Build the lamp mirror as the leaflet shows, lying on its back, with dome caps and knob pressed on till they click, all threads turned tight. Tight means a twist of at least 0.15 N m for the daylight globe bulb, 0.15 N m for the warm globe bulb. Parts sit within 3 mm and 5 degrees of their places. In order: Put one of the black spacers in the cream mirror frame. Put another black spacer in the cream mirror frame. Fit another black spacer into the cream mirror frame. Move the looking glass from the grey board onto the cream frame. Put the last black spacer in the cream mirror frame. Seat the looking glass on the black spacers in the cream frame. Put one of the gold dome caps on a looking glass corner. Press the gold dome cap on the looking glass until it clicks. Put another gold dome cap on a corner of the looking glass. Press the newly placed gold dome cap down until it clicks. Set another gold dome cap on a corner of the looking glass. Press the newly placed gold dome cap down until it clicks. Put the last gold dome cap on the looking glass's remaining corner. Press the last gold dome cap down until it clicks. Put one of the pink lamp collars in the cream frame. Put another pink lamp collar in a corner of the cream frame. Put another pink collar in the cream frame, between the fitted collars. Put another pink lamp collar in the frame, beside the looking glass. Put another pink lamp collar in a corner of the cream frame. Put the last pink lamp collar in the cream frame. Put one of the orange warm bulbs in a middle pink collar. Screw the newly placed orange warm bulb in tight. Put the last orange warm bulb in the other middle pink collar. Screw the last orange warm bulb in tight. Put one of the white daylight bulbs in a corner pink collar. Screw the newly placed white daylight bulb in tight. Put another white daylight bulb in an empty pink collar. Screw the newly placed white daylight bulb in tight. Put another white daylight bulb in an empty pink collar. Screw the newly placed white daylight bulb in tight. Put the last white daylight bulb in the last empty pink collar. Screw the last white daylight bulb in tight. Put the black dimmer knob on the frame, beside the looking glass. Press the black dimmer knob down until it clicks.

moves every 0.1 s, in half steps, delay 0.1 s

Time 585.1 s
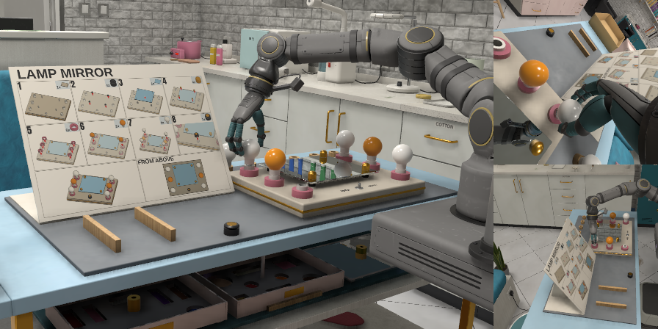C515 R505578578514598515431520431047t513509605i520569605m506569605e588523560

R506502495506402495500
R505500497503444497500
R502500499
hold
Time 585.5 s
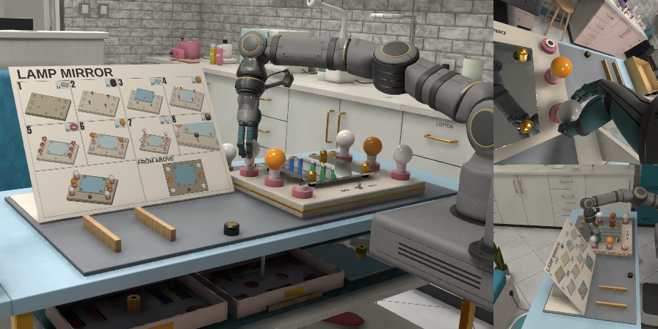C515 R505578578506597523475524406047t513509605i520569605m506569605e575531556

hold
hold
Rt500505500i499495500m500495500
R502498501501502498500
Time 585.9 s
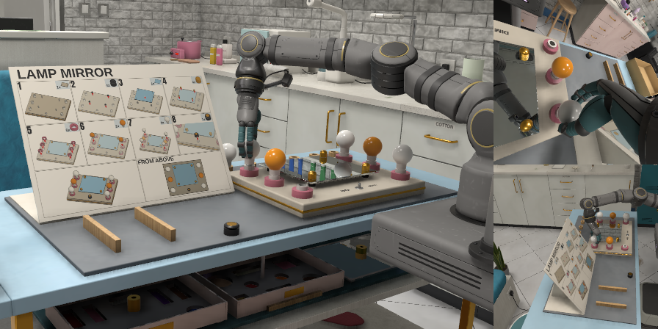C515 R505579578506597524476525406047t513509605i520569605m506569605e574531555

R502498501500504500500t500505500i500495500m500495500
R502498501500508500500t500499500i500495500m500495500
R500498500500512500500t500499500i500495500m500495500
R500498500500522500500i500497500m500499500
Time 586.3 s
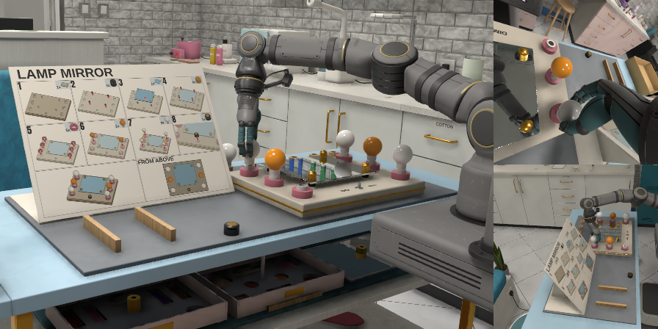C515 R505578577507597524474525407039t513512605i520563605m506564606e574531555

R499498504502558501500t500508499m500498499e540480520
R498498506502600501500t501516498i499496499m499495498
R498498506500632500500t501519496i499492498m499491497
R496498505499648502500t502516497i499490498
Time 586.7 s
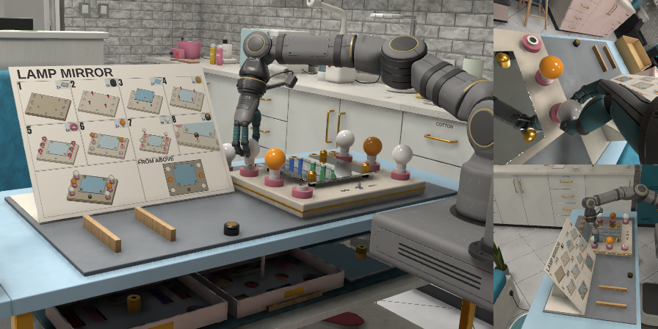C515 R505579578515596521445526421036t512515604i520563606m505563605e579528557

R498500506499652502500t502517497i499488498m500489497
R498498506499654502500e543416469
R502500507499654502500
R504500507499654502500t502518496
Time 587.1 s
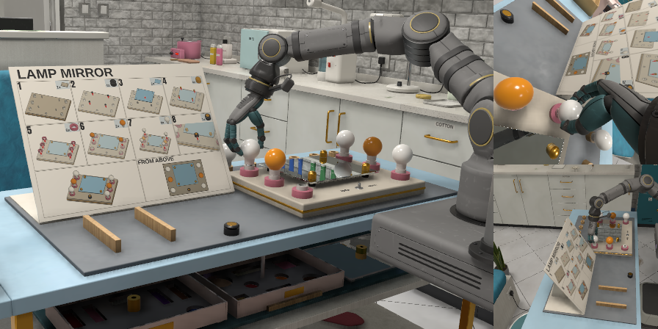C515 R504579578526596503404527487035t512515604i521561606m505562605e589516556

R506500508499654502500
R506498508501654502500
R508498507501654502500
R509498505502654501500e451482440
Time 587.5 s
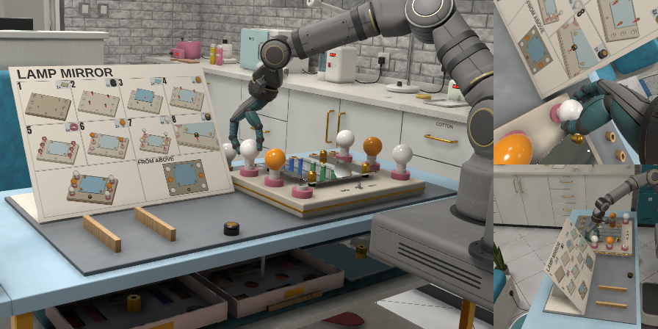C515 R504579578520596482427526563034t511515604i521561606m506562605e587505546

R510498503502654501500e448500456
R510498503502654499500
R510498501502654499500
R511500499502654499500
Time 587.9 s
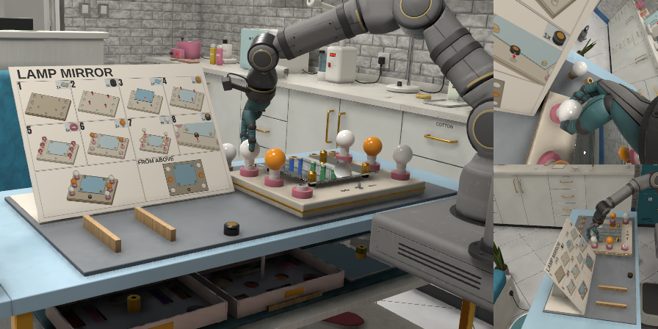C515 R505579579500596473498527596035t512515604i521562606m506562605e579503538

R509498497502654499500
R508498494501654498500
R506498493501654498500
R506498493501646498500
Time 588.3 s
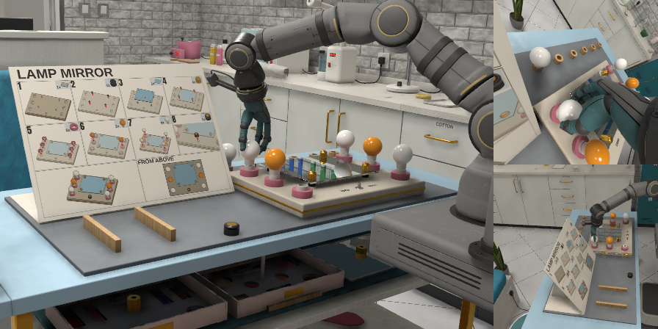C515 R505579579480597483571526565035t513514604i521561606m506562605e569510536

R506498495501606498500
Rt503518496
R503498497
R502498499
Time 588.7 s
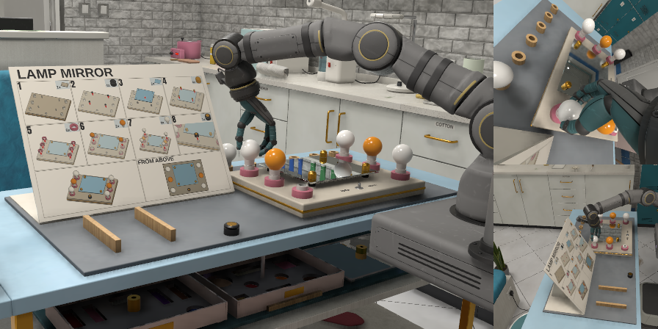C515 R506579578475597496595526518035t513514604i521561606m506562605e562521537

hold
R502498501500500500500
Rt501509499i499495499m500495499
R502498501500496500500t500499500i500499500m500499500
R502498501500472500500i500501500m500501500
R501498504500430500500t500499500i500502500m500502500e524458497
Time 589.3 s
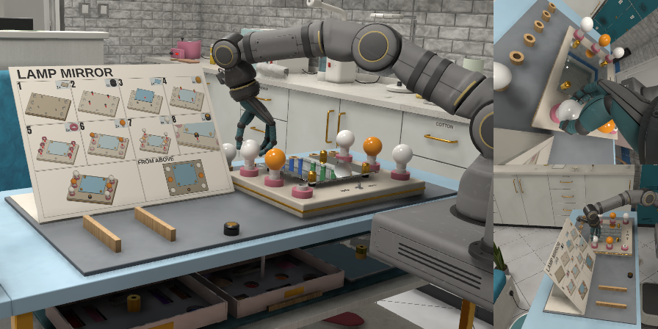C515 R506579578475597496595525517036t514513605i521562606m506562606e562521537

R498498506500394500500t500498500i500502500m500502500
R498498506500370500500t500497500i500502500m500503500
R498498506500362500500t499495500i500507500m500506500
R497498503502358501500t499497500i499506500
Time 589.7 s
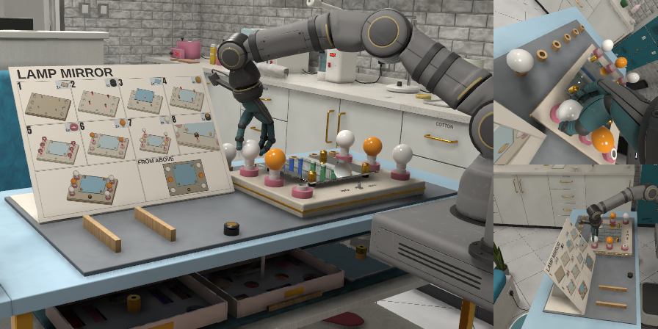C515 R505579579479597485578526557041t514511605i521564606m506565606e567514536

R497498503502358501500t499499500
R496498501502358501500e561456512
R496498501504360501500
R496498499506360502500
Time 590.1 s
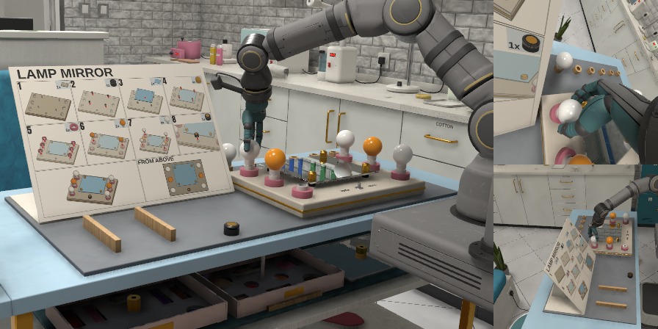C515 R505579579496597475515525596049t513508605i520570606m506570606e575505536

R497498497509360505500
R499498496514360508500
R499498496513360512500e572504553
R501498496512360516500
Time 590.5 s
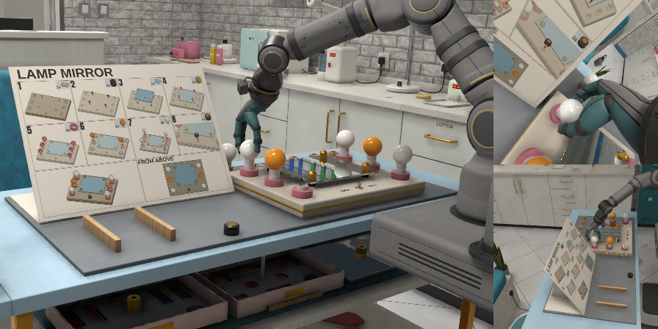C515 R505579578512598483443521580049t513509605i520570606m506570606e585501540

R501498498506358516500
R502496501502360513500
R499494502499360504500
R499494502500360494500
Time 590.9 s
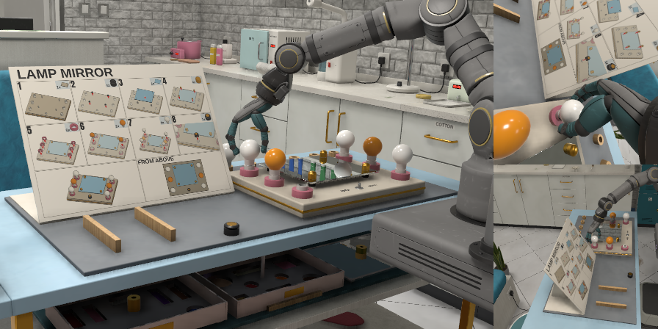C515 R505579578513599498402513517049t513509605i520570606m506570606e596507552

R501498498502358486500
R501502496507358483500
R504504495508358486500
R506502493510358488500
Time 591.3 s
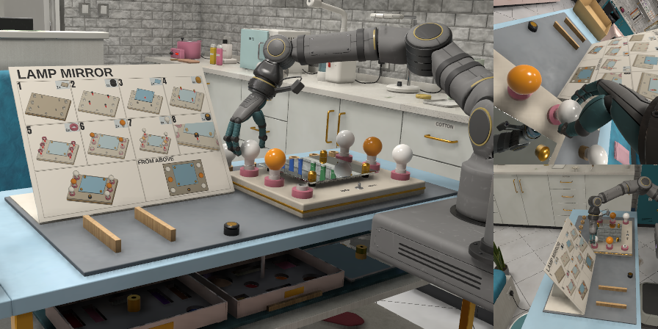C515 R504578578514598511418518445049t513509605i520570606m506570606e590523561

R506502493507382492500
R506500495504422495500
hold
hold
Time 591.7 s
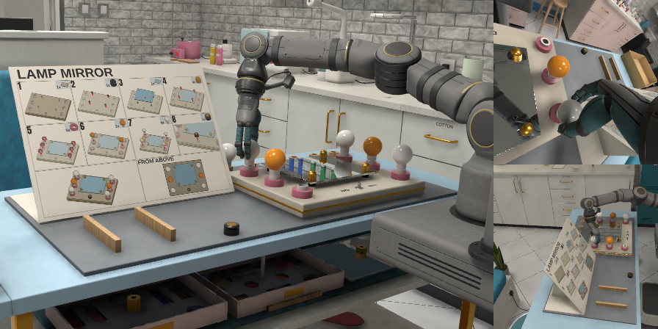C515 R505579578507597523471524407049t513509605i520570606m506570606e575531556

hold
hold
R502500501502502501500t500504500i500498500m500497500
R502498501502504501500t500506500i500496500m500494500
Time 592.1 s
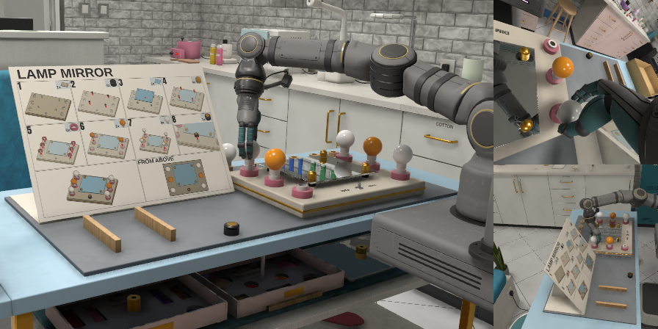C515 R505579578507597523477524406049t513509605i520570606m506570606e574532555

R502498501502506501500
R500498500500508500500t500505500i500495500m500494500
R500500500500510500500t500499500i500494500m500494500
R500500500500522500500i500494500m500499500
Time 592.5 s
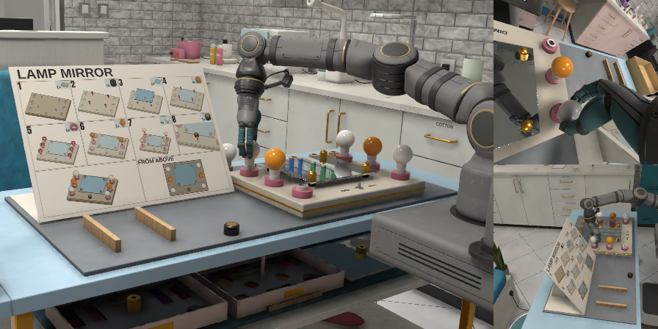C515 R505579578507597524474525407040t513513605i520566606m506564606e575531555

R499500502500560500500i500493499m500500499e541482523
R498498506500602500500t500504499i500497499m500496498
R496498507500636500500t501513498i499494498m500492498
R496496507500652500500t501520496i498490497m499489497
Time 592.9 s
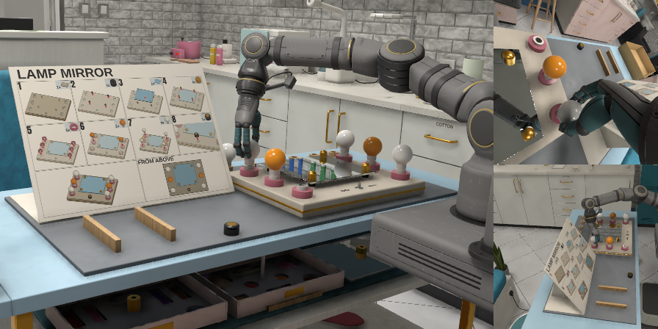C515 R505579577514597522452526416038t512512605i521561606m506563605e579529558

R498498508499658502500t502520496i498488497m499488497e564420490
R500498508499660502500e545414469
R502498509501660502500e523412450
R503498509501660502500t501519496
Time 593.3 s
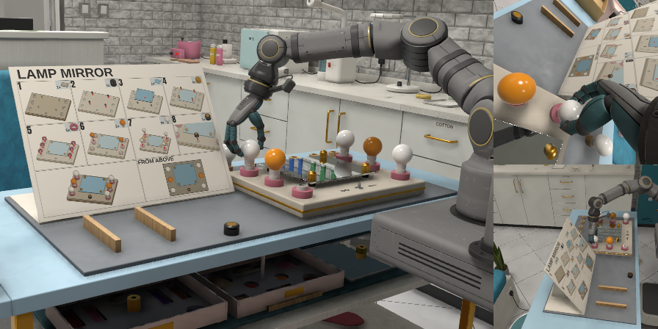C515 R504579578526596505406527480035t513514604i520561605m505561605e589517557

R506498508501660502500
R508498509501660502500
R508496507501660502500
R511496505501656502500e450484443
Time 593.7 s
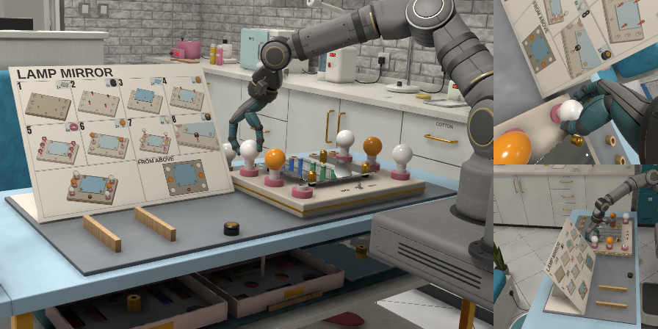C515 R504580578521596484424527559034t512515604i520561605m505562605e587505547

R510496503502634501500
R510496503502608501500
R508496500502588499500
R508496500502578499500
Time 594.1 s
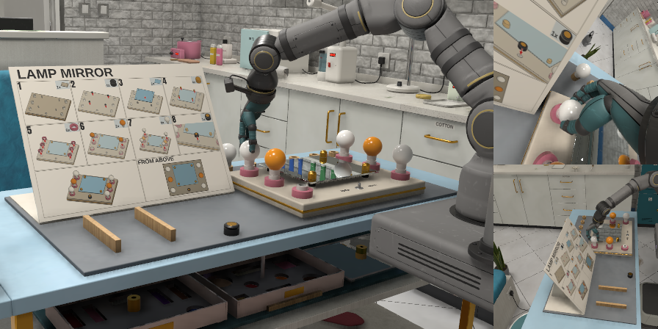C515 R505580579503596474486526595034t513514604i520561605m505562605e580504539

R509496498502574499500
R509496498501574498500
R509496498501574498500
R509496498501574498500t505519497m499488496
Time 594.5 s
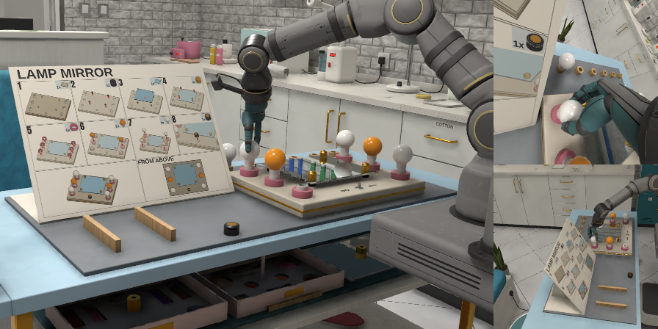C515 R505580579492597475526526593034t510515604i521561605m506562606e575506537

R509496497501574498500
R509496497501572498500
R506496495500560500500t509520496
R503496497500546500500
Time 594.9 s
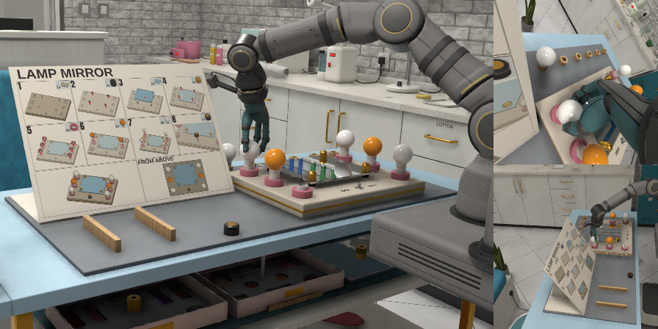C515 R505579579484597480560526576034t507514604i521561605m505561605e570510537

R503496497500534500500t512520496
R501496498501528498500
R500496500501526498500t513519496i497488497
R502500501500492500500
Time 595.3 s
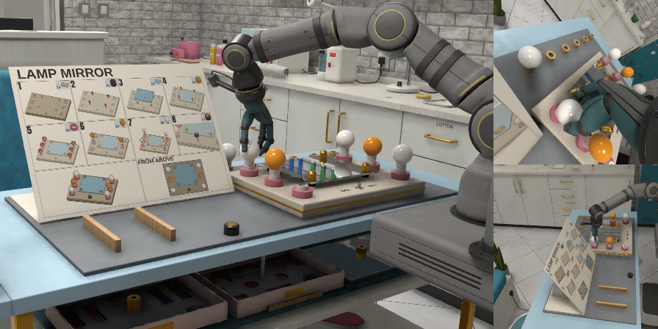C515 R506579578480597484575526561033t506515604i521561605m505560605e568513537

Rt515519496
hold
hold
R499498502
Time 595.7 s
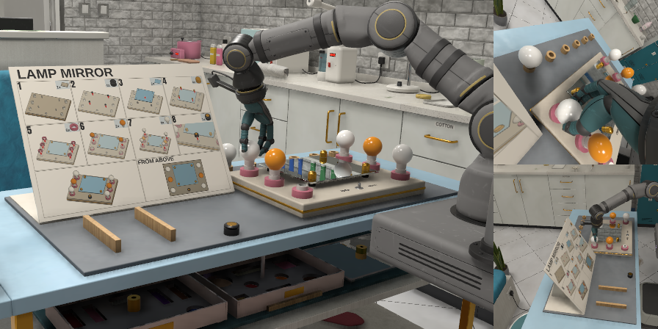C515 R506580578480597483573526564033t508515604i520561605m505560605e568512536

Rt507510499i499494499m500495499
Rt499500500i501500500m500499500
R499496502t500499500i500501500m500501500
Rt500498500i500501500m500501500
R500486500t501498500i499502500m500502500
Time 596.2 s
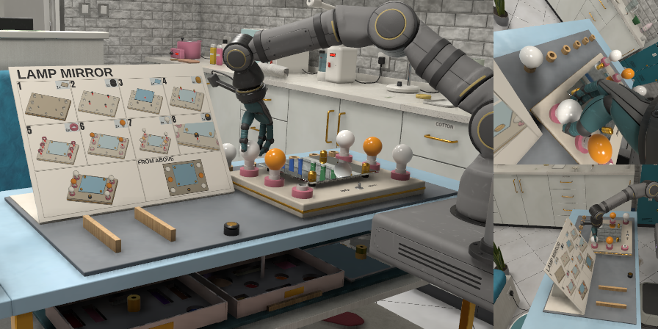C515 R506579578480597483573526564037t507513604i521563605m505562606e568512536

R502468501t501497500i500503500m500502500
R499450502500498500500t502493500i499509500m500510499
R498440506501490498500t503489500i499515499m500516498
R492446519503472497500t504490500i499512499m501514499
